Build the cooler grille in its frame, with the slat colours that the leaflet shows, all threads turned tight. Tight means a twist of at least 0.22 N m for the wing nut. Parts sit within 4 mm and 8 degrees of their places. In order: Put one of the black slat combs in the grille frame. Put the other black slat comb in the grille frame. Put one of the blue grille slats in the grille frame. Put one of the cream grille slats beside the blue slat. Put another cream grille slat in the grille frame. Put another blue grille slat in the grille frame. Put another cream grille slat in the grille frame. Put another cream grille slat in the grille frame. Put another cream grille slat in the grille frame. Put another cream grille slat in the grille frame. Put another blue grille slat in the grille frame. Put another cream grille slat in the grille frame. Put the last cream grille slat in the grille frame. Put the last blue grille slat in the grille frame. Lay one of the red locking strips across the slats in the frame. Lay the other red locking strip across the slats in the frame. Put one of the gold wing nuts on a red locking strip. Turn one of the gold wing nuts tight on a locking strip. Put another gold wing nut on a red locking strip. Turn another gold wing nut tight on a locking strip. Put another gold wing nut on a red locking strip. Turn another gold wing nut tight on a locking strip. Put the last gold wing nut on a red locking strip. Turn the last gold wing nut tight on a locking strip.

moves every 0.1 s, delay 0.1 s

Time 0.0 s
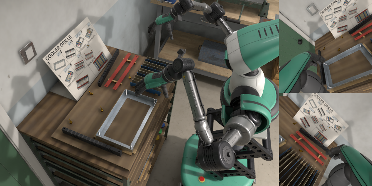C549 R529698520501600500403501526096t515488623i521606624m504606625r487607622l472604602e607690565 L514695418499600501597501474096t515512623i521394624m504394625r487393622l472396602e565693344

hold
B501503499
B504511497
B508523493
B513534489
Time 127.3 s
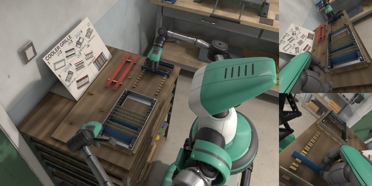C549 R525759520495599491460490409000t515539624i524553626m507553625r490541566l478540559e609720516 L459721376502600506492506400012t515472624i515434626m507456574r490460566l479461560e505702291

Rt501513495i498496498m500496497r500500497l501500498
R500498500t502517493i498494497m500494496l501500497
R500494500t502515494m499494496r500500497
R500486499499500500500i499492497m499493497r500500497l500500498
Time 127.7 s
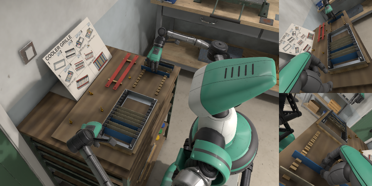C549 R525759520496599491460490409000t515541623i523554625m507554624r490541564l479540557e609720516 L459721376502600506492506400012t515472624i515434626m507456574r490460566l479461560e505702291

R499478497r500500497l500500498
R495474490497500501500r500500497l500500498
R490477479495500502500i498493497r500500497l500501498
R485484467492500503500e498498500
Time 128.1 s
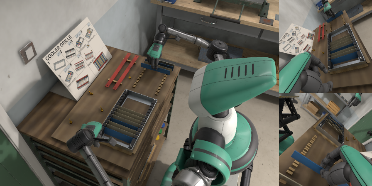C549 R524750517495599488460487409000t515541623i524553625m506553625r490541560l479540554e607719516 L459721376502600506492506400012t515472624i515434626m507456574r490460566l479461560e505702291

R481490458489500504500r500501497l500501498e498500500
R479493453487500504500e496503500
R478495451487500504500
R478494452487500504500r499501499l500501499
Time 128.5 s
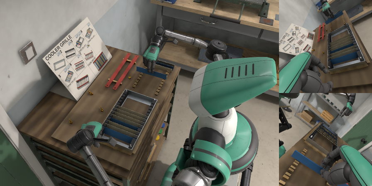C549 R516746499490596473462471412000t515541623i524553625m506553625r491541557l478541552e605720516 L459721376502600506492506400012t515472624i515434626m507456574r490460566l479461560e505702291

R478494451487500505500
R478496451487500505500
R478497451487500505500
R478500452487500504500e485511498
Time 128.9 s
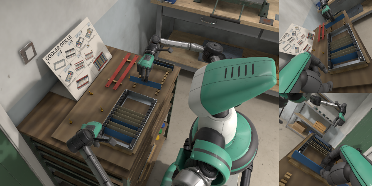C549 R508744481485590458464456418000t515541623i524553625m506553625r490542556l478542551e602723516 L459721376502600506492506400012t515472624i515434626m507456574r490460566l479461560e505702291

R478504452487500504500e483512497
R480508456489500504500
R483514462490500504500
R488514473493500503500
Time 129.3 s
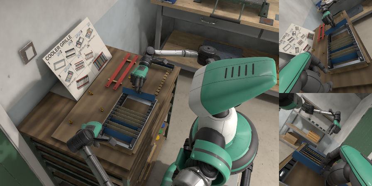C549 R498745459481579442467440427000t515541623i524553625m506553625r490542556l478542551e593731514 L459721376502600506492506400012t515472624i515434626m507456574r490460566l479461560e505702291

R494512485496500502500
R498507495
R500503499
hold
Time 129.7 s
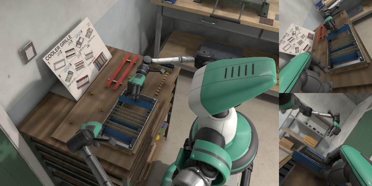C549 R496750453480576438468435431000t515541623i524553625m506553625r490542556l478542551e592734513 L459721376502600506492506400012t515472624i515434626m507456574r490460566l479461560e505702291

hold
R500502499499500500500
R499505497
R498507497
R497506497
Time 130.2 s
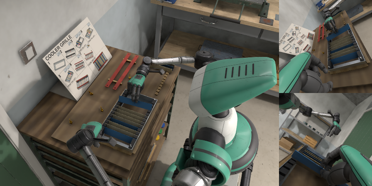C549 R495751453479575437468434431000t515541623i524553625m506553625r490542556l478542551e591735513 L459721376502600506492506400012t515472624i515434626m507456574r490460566l479461560e505702291

R496504498
R496503499500501501500
R498503499
R500503497501501502500
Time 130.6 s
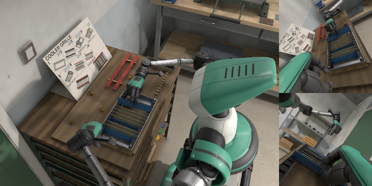C549 R494753452479575438468434432000t515541623i524553625m506553625r490542556l478542551e590736512 L459721376502600506492506400012t515472624i515434626m507456574r490460566l479461560e505702291

R500505495501502503500t501513495r500501499
R500508494501503503500
R500510493501503502500
R499510492501502502500
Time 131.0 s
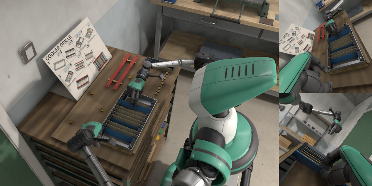C549 R494756450474575439469434432000t515541623i524553625m506553625r490543556l478542551e592737512 L459721376502600506492506400012t515472624i515434626m507456574r490460566l479461560e505702291

R499510493e499501500
R499508495
R499504498
hold
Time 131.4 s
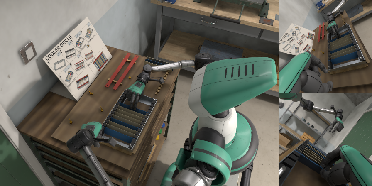C549 R493759447472575440469434432000t515541623i524553625m506553625r490543556l478542551e592737512 L459721376502600506492506400012t515472624i515434626m507456574r490460566l479461560e505702291

R500500500501500500500
hold
hold
Rt501510497i499495498m499494497
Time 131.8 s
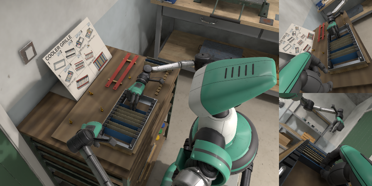C549 R493759447472576441469435431000t515541624i524553625m506553625r490543556l478542551e592737512 L459721376502600506492506400012t515472624i515434626m507456574r490460566l479461560e505702291

R500499500t500503499i500498499m500498499
R500499501t500499500i500501500m500501500
R501498501t500499500i500501500
R501495502t500499500i500502500m500502500
R502492504t500499500
R505487511501500500500
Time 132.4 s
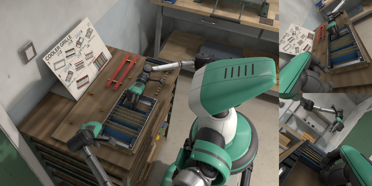C549 R493759448472576441469435431001t515539624i524555625m506555625r490543556l478542551e592737512 L459721376502600506492506400012t515472624i515434626m507456574r490460566l479461560e505702291

R509484519503500499500
R515486531506499497500t500499500i500502500m500502500r500499502l500500502
R519492541508499496500t500498500r500498506l501498505
R522496549509500495500r500499504l500499503
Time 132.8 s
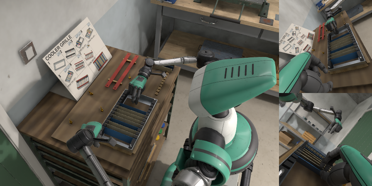C549 R497753455474579444468438428003t515538624i524556625m506556625r490543556l478542552e596733514 L459721376502600506492506400012t515472624i515434626m507456574r490460566l479461560e505702291

R523499551510500495500t500498500r500499502l501498505e519481504
R523499551511500495500r500498504e517482503
R523500551511500495500e514485502
R523500551510499494500l500500502e511489501
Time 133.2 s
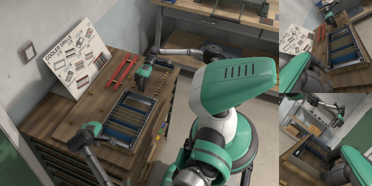C549 R507752479479588457464453420007t515536624i524558625m506558625r490540563l479539558e606724516 L459721376502600506492506400012t515472624i515434626m507456574r490460566l479461560e505702291

R523500551510499495500r500500502
R523500551511499495500r500501501
R523500551511500495500r500501501
R523500551511500495500r500501501
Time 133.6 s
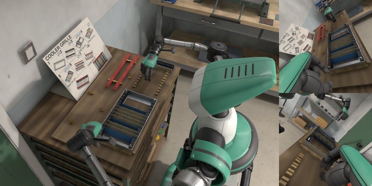C549 R516753498485594469462465414007t515536624i524558625m506558625r490539565l478539559e608721516 L459721376502600506492506400012t515472624i515434626m507456574r490460566l479461560e505702291

R522500551511500495500
R522500549511499494500
R520500545510499495500
R515500535508500496500
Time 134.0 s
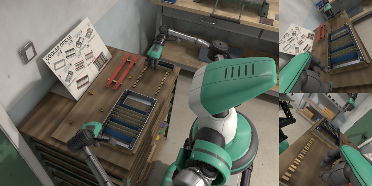C549 R525753520492598483460481410007t515536624i524558625m506558625r490540566l478539559e609720516 L459721376502600506492506400012t515472624i515434626m507456574r490460566l479461560e505702291

R510501523505500497500
R504501510
R501500503
R500499500501500500500
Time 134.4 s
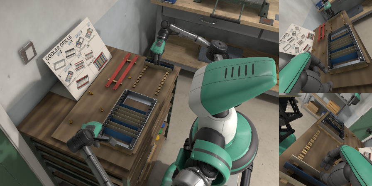C549 R530753531496599490460489409007t515536624i524558625m506558625r490540566l478539559e607720516 L459721376502600506492506400012t515472624i515434626m507456574r490460566l479461560e505702291

hold
hold
R499501500
R499503500
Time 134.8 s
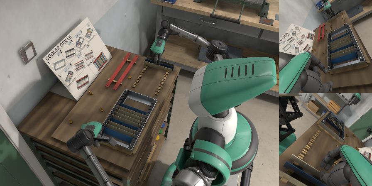C549 R530753531496599491460490409007t515536624i524558625m506558625r490540566l478539559e607719516 L459721376502600506492506400012t515472624i515434626m507456574r490460566l479461560e505702291

R500507500
R501509499500500501500
R501510499
R500509500t500501500i500498500m500498500
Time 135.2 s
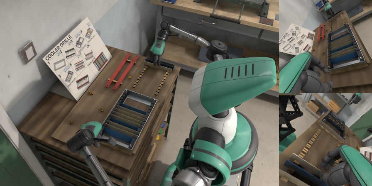C549 R530756531495599491460490409007t515536624i524558625m506558625r490540566l478539559e608720516 L459721376502600506492506400012t515472624i515434626m507456574r490460566l479461560e505702291

R500507500t500503500i500496500m500496500
R500504500m500496500
Rt500503500i499496500m500495500
Rt500503500i499496500m500496500
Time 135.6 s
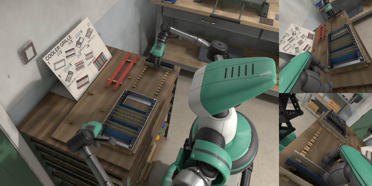C549 R530759531495599491460490409002t515538624i524555625m506555625r490540566l478539559e608720516 L459721376502600506492506400012t515472624i515434626m507456574r490460566l479461560e505702291

Rt500501500i499500500m500499500
R500500500t501507498i499498499m499497498r500500498l501500499
Rt502514494i499495497m499495496r500500497l501500497
R500496500t502515494i499493497m499493496r500500497
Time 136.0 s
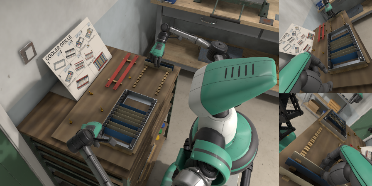C549 R530759531495599491460490409000t515539624i523553625m506553625r490540565l479539559e608720516 L459721376502600506492506400012t515472624i515434626m507456574r490460566l479461560e505702291

R500491500t502515494i499493497m500492496r500500497l501500497
R500481499t502514495r500500497e499492501
R499474497499500500500r500500497l500500498e497492501
R496473490497500501500t501514495r500500497l500500498
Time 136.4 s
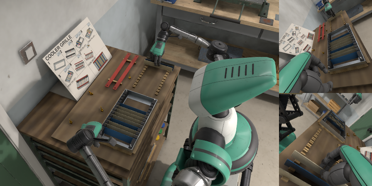C549 R530754530495599491460489409000t515540623i524553625m507552625r490540561l479539555e608718516 L459721376502600506492506400012t515472624i515434626m507456574r490460566l479461560e505702291

R491478480495500502500
R485485468493500503500r500501497l500501498
R481492458490499503500
R479496453489499503500
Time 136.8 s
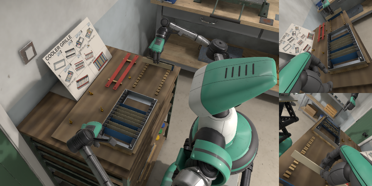C549 R525746520492598483460481410000t515540623i524553625m507552625r490541558l479540553e607719516 L459721376502600506492506400012t515472624i515434626m507456574r490460566l479461560e505702291

R478497452488500504500r499501499l500501499
R479497452488500504500
R479497452488500504500
R478497453488500504500r500502499l500501499e493505500
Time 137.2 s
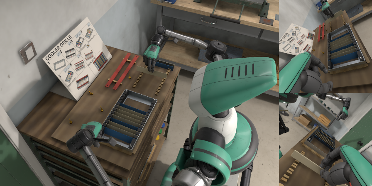C549 R517744502488594469462467413000t515540623i524553625m507552625r490541557l478541552e606721516 L459721376502600506492506400012t515472624i515434626m507456574r490460566l479461560e505702291

R478497452488500504500e492505500
R478497452488500504500
R479499452488500504500
R479502453488500504500
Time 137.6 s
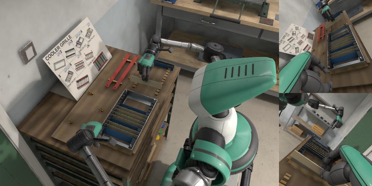C549 R508743482484587454464452420000t515540623i524553625m507552625r490543556l478542551e602723516 L459721376502600506492506400012t515472624i515434626m507456574r490460566l479461560e505702291

R479505454489500504500
R482511461491500504500
R486515469493500503500e489513496
R492514482495500502500e494507498
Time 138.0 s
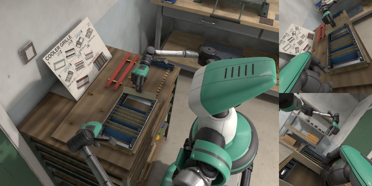C549 R500745463481579442467439428000t515540623i524553625m507552625r490543556l478542551e596730515 L459721376502600506492506400012t515472624i515434626m507456574r490460566l479461560e505702291

R497510492e497504499
hold
R500501500
hold
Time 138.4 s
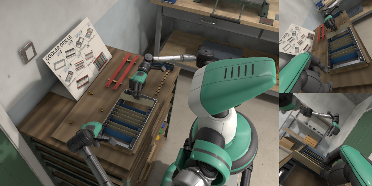C549 R498749458479576438468435431000t515540623i524553625m507552625r490543556l478542551e594732514 L459721376502600506492506400012t515472624i515434626m507456574r490460566l479461560e505702291

hold
R499502499500501501500
R498505498501502501500
R498506497501501501500
R498506497
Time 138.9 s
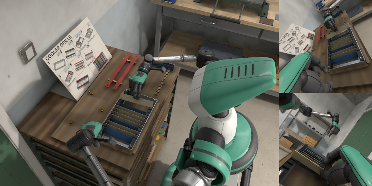C549 R497751458478576439468435431000t515540623i524553625m507552625r490543556l478542551e594733514 L459721376502600506492506400012t515472624i515434626m507456574r490460566l479461560e505702291

R497505498
R496503499
R497502498500501501500
R499503497501501502500
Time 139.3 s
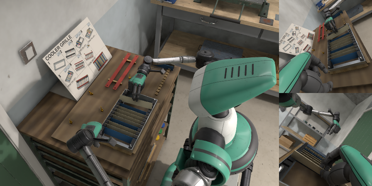C549 R496753457477576439468435431000t515540623i524552625m507553625r490543556l478542551e593734513 L459721376502600506492506400012t515472624i515434626m507456574r490460566l479461560e505702291

R500506496501502503500
R500508494501503503500
R499510492501503503500
R499510492
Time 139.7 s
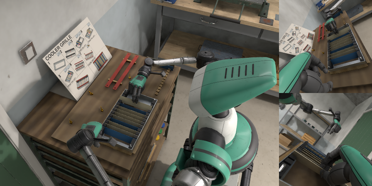C549 R495755455473576441469435431000t515540623i524552625m507552625r490543556l478542551e595735513 L459721376502600506492506400012t515472624i515434626m507456574r490460566l479461560e505702291

R499509493501501501500
R499508495
R499504497i498494498
hold
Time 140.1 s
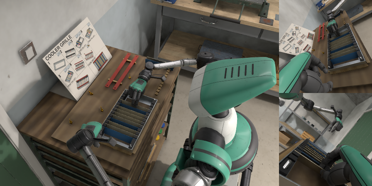C549 R495759452471576442469435431000t515540623i524552625m507552625r490543556l478542551e595736513 L459721376502600506492506400012t515472624i515434626m507456574r490460566l479461560e505702291

hold
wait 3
Rt500507498i499497499m499496498
R500499500t501500500i500499500m500499500
Rt500499500i500501500m500501500
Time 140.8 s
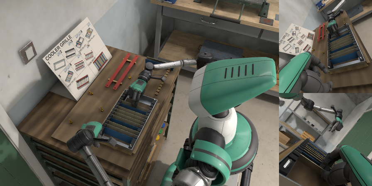C549 R495759452471576442469435431000t515540624i523553625m507553625r490543556l478542551e595736513 L459721376502600506492506400012t515472624i515434626m507456574r490460566l479461560e505702291

R500498501t500499500i500502500m500502500
R501496502t500499500i500503500m500502500
R502493504t500498500m500502500
R505488510501500499500
R509484518503499499500i500501500m500501500
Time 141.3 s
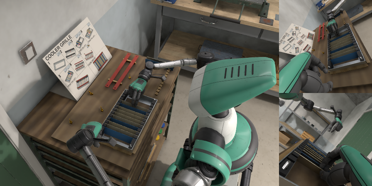C549 R495757453471576442469435430004t515537624i524556625m507556625r490543556l478542551e596735513 L459721376502600506492506400012t515472624i515434626m507456574r490460566l479461560e505702291

R514486529505499498500i500501500m500502500r500499502l500499501
R518492539507500496500i500502500r500498506l500498503e516481505
R520496546508500495500t500499500r500499504l501498506e518481504
R522498548509500495500m499501500r500499506l501499503e517484503
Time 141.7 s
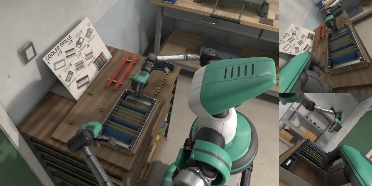C549 R501753467474582448466442426006t515536624i524558625m507558625r490541560l478540553e602728515 L459721376502600506492506400012t515472624i515434626m507456574r490460566l479461560e505702291

R522499548509500495500r500499505l501498503e515487502
R522500548509499495500r500498503l501499503e512488501
R522499548509499496500r500500502
R522500548509500496500
